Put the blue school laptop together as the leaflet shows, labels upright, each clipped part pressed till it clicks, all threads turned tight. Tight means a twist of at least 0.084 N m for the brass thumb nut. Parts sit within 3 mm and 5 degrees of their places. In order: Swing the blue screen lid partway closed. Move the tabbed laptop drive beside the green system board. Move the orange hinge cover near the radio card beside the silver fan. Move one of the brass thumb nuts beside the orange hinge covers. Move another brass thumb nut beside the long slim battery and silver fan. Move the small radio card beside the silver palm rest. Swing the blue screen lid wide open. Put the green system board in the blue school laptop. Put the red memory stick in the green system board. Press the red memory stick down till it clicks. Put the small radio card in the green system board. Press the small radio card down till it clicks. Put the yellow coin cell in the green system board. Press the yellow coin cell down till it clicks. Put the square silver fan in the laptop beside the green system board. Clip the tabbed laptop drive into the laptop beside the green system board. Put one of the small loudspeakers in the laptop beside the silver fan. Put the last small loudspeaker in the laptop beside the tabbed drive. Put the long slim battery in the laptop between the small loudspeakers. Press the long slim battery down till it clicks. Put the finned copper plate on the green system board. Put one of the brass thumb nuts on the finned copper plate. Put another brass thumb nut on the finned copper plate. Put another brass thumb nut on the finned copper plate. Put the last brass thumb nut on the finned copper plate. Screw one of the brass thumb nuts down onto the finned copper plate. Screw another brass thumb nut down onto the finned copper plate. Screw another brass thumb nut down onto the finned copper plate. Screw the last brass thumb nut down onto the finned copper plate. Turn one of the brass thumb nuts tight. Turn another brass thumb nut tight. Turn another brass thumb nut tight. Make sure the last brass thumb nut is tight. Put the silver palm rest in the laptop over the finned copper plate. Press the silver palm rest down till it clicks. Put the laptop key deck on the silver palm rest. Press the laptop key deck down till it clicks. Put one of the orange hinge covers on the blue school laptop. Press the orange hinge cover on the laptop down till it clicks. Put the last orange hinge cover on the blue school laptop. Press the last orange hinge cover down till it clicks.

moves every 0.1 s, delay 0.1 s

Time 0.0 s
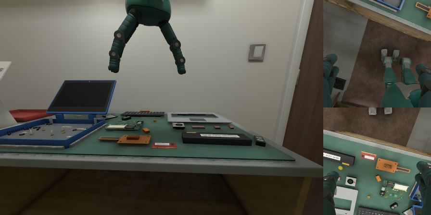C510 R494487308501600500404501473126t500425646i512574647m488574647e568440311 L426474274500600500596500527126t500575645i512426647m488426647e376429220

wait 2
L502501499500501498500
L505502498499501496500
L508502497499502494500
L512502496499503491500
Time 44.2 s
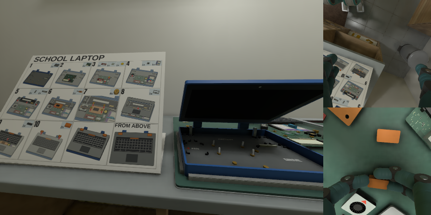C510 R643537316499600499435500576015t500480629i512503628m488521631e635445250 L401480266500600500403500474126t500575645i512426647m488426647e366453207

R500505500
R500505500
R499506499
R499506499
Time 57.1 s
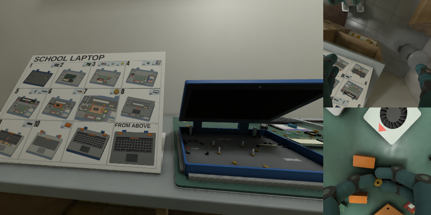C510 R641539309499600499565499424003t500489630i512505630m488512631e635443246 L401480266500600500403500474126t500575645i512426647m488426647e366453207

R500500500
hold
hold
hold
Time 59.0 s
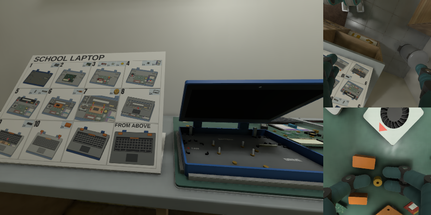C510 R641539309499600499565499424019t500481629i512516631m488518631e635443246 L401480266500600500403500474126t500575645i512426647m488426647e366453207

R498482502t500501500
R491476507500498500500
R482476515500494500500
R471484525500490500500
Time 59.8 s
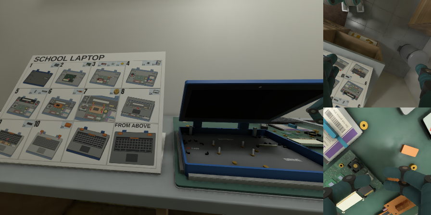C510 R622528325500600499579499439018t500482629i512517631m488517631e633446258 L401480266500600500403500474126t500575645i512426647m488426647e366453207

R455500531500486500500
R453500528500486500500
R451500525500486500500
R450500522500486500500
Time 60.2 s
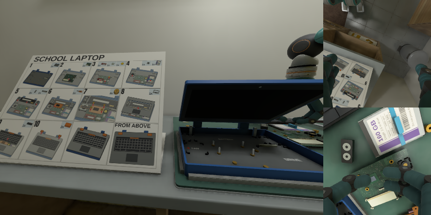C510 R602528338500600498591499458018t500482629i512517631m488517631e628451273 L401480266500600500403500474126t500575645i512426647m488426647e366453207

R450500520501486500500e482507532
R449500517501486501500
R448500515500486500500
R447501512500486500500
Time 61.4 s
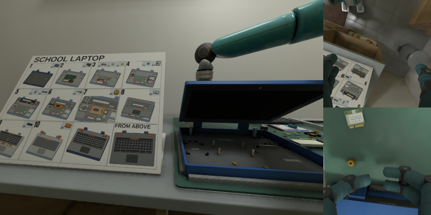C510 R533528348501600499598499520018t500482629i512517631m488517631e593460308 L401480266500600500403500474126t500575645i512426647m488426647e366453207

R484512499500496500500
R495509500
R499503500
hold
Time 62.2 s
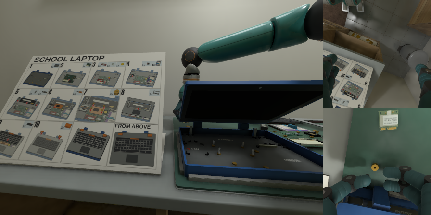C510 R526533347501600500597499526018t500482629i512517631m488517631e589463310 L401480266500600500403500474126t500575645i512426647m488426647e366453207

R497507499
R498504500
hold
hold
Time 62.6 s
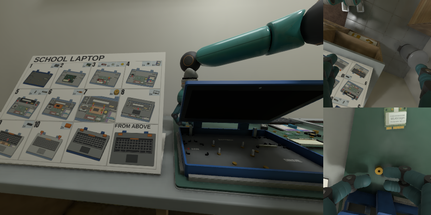C510 R525535347500600500597500526018t500482629i512517631m488517631e588464311 L401480266500600500403500474126t500575645i512426647m488426647e366453207

hold
R500501500
R500503500
R500505500e498498501
R500505500
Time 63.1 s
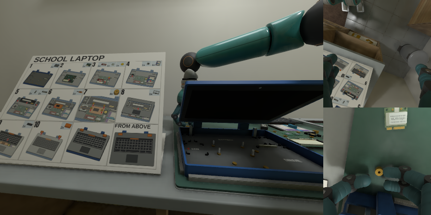C510 R525536347500600499597500526018t500482629i512517631m488517631e588464311 L401480266500600500403500474126t500575645i512426647m488426647e366453207

R500505500
R500505500
R500505500
R500505500500499500500
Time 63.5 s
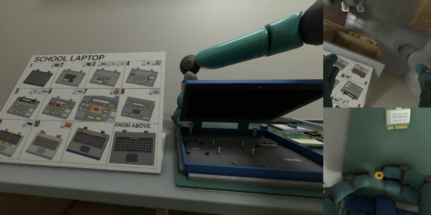C510 R525538347500600500597500526018t500482629i512517631m488517631e588464311 L401480266500600500403500474126t500575645i512426647m488426647e366453207

R500505500
R500500500500500500500
hold
R500500500
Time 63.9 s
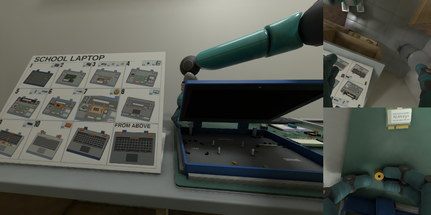C510 R525538347500600500597500526018t500482629i512517630m488517631e588464311 L401480266500600500403500474126t500575645i512426647m488426647e366453207

hold
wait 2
Rt500505500i500495500m500495500
hold
R500501500i500495500m500495500
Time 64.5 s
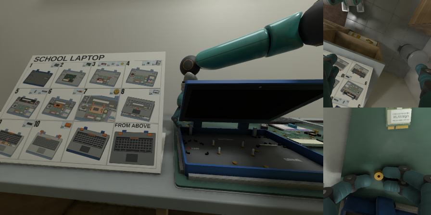C510 R525538347500600500596500526011t500486629i512514631m488514631e588464311 L401480266500600500403500474126t500575645i512426647m488426647e366453207

R500502500t500503500i500495500m500495500
Rt500498500i500499500m500495500
Rm500495500
Ri500501500m500495500
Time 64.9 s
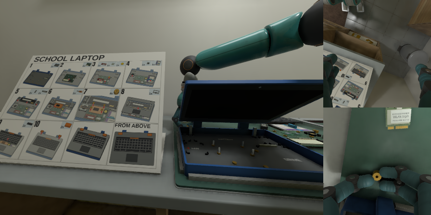C510 R525538347500600500597500526007t500486629i512511631m488509631e588465311 L401480266500600500403500474126t500575645i512426647m488426647e366453208

Rt500501500i500499500m500500499
Rt500503499i500498499m500499499
Rt500504499i500497499m500499499
R500502500
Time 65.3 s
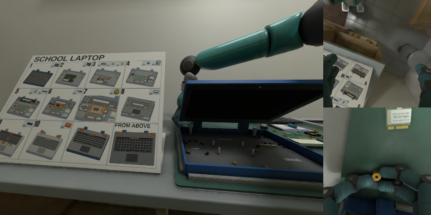C510 R525539347500600500597500526005t500487629i512511630m488507630e588465311 L401480266500600500403500474126t500575645i512426647m488426647e366453207

hold
Ri500496499m500499500
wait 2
R500492500
R503483500
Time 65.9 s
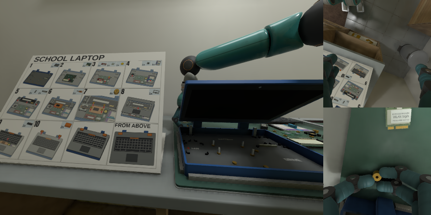C510 R525537347500600500597500526004t500487629i512511631m488506630e588464311 L401480266500600500403500474126t500575645i512426647m488426647e366453207

R513477500
R526477500499500500500
R540485500
R550494500
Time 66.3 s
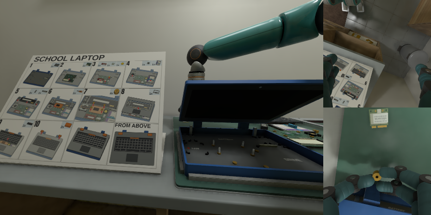C510 R533529348500600499596500526004t500487629i512511631m488506629e593461308 L401480266500600500403500474126t500575645i512426647m488426647e366453207

R555499500
R555500500e532492476
R555500499
R555499500
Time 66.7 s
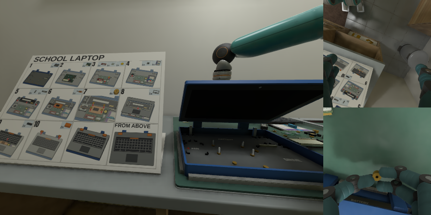C510 R560529348500600499596500526004t500487629i512511631m488506629e611457296 L401480266500600500403500474126t500575645i512426647m488426647e366453207

R555500499
R555500500500500499500
R555500500500498499500
R554499499500494500500
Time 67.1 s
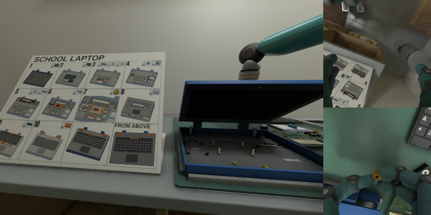C510 R584529348500600499596500528004t500487629i512511631m488506629e621455286 L401480266500600500403500474126t500575645i512426647m488426647e366453207

R549499496500481500500
R543500492500467499500
R538500484499460499500
R535499478499459500500
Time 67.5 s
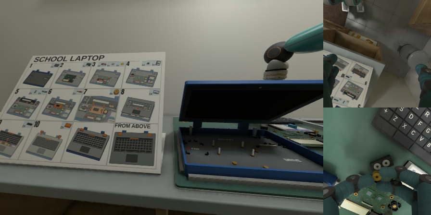C510 R601529346501600499581500558004t500487629i512511631m488506629e625454279 L401480266500600500403500474126t500575645i512426647m488426647e366453207

R533499476499459500500
R532499476499459500500
R533499476499459501500
R533500476499459501500
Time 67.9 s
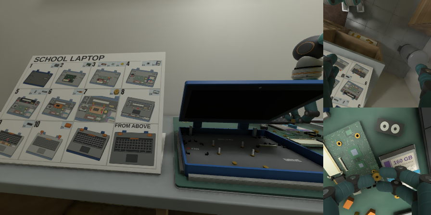C510 R616528335501600499532501595004t500487629i512511631m488506629e630449268 L401480266500600500403500474126t500575645i512426647m488426647e366453207

R533500476499460500500e506493475
R533499476499460500500e506495476
R533499476499459500500
R534499476499459500500
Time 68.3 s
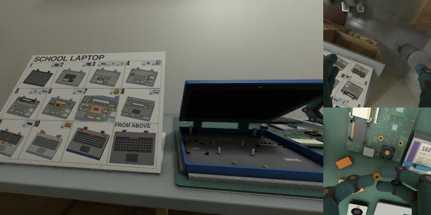C510 R632528324501600498464502593004t500487629i512511631m488506629e634445254 L401480266500600501403500474126t500575645i512426647m488426647e366453207

R533500475498459500500
R533500476499459501500
R533500476499459501500
R533500475499460500500
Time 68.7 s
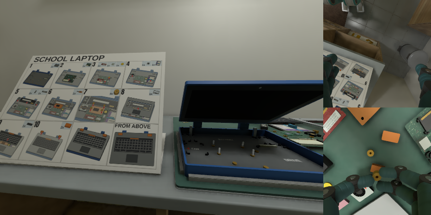C510 R645528315500600498421502562004t500487629i512511631m488506629e634443248 L401480266500600500403500474126t500575645i512426647m488426647e366453207

R531505477499461500500
R527510480499465500500e502505490
R518515487499478500500
R508517494500490500500
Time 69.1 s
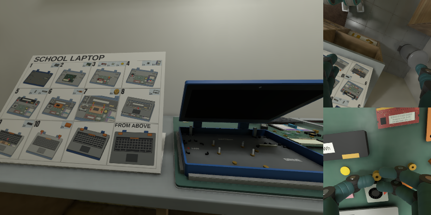C510 R658532305501600497401501511004t500487629i512511631m488506629e635443242 L401480266500600500403500474126t500575645i512426647m488426647e366453208

R502511499
hold
hold
hold
R500501500
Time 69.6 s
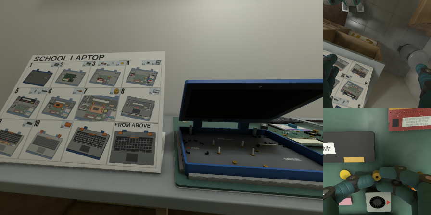C510 R659535305501600498400501508004t500487629i512511631m488506629e635444243 L401480266500600500403500474126t500575645i512426647m488426647e366453208

R500503500
R500505500
R500506500
R500505500
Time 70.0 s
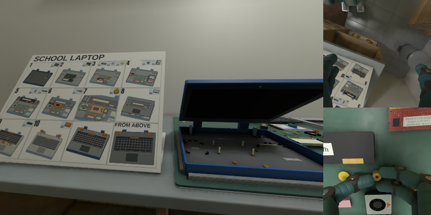C510 R659537305501600498400501509004t500487629i512511631m488506629e635444244 L401480266500600500403500474126t500575645i512426647m488426647e366453208

R500505500
R500505500
R499505500
R499506500
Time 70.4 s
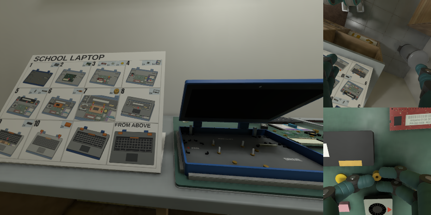C510 R659539305501600498400501509004t500487629i512511631m488506629e635444244 L401480266500600500403500474126t500575645i512426647m488426647e366453208

R500506499
R500499500
hold
R501500500
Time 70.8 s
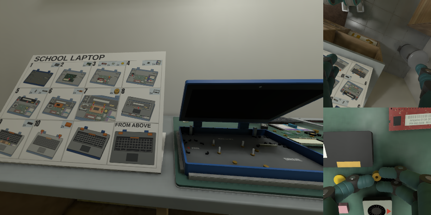C510 R659539305501600498400501509004t500487629i512511631m488506629e635444244 L401480266500600500403500474126t500575645i512426647m488426647e366453208

hold
hold
hold
Ri500497499
R500500500500500501500t500501500i500499500
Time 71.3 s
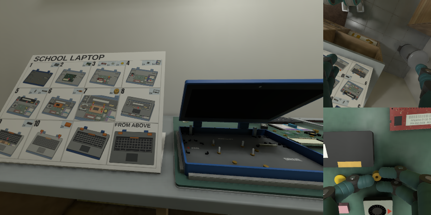C510 R659539305501600498400501509004t500487629i512511631m488506629e635444245 L401480266500600500403500474126t500575645i512426647m488426647e366453208

Rt500499500i500501500m500501500
Rt500497500i500503500m500503500
Rt500496500i500504500m500505500
Rt500494500i500506500m500509500
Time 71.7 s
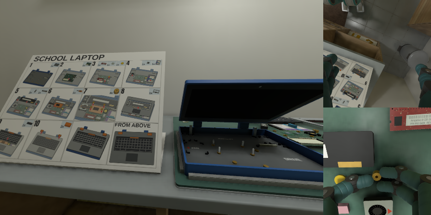C510 R659539305500600498400500509009t500485629i512513631m488508629e635444245 L401480266500600500403500474126t500575645i512426647m488426647e366453208

Rt500497500m500508501
Rm500506501
hold
hold
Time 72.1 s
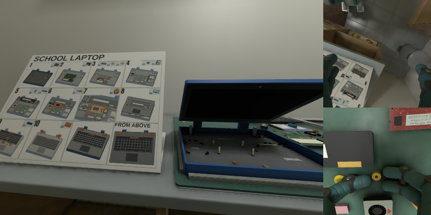C510 R659539305500600498400500509018t500482629i512517631m488516630e635445245 L401480266500600500403500474126t500575645i512426647m488426647e366453208

hold
Rm500501500
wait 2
R499492500t500494500i500507500m500507500
R498482501t500492500i500509500m500509500
R491476505500502500500i500507500
R481476512500505500500
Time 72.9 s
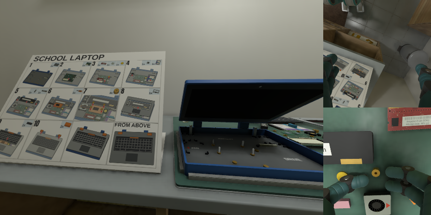C510 R658534305500600498400500509030t500476629i512524631m488523630e635443242 L401480266500600500403500474126t500575645i512426647m488426647e366453208

R469484520500509500500
R460494527500511500500
R455500530500512500500
R455501529500513500500
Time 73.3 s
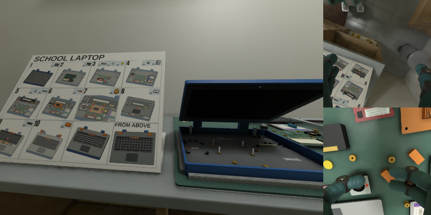C510 R643528314500600498403501522035t500473629i512526631m488525630e634443247 L401480266500600500403500474126t500575645i512426647m488426647e366453208

R454500529501513500500
R454500529501513500500
R454501529500513500500
R455501529500513500500
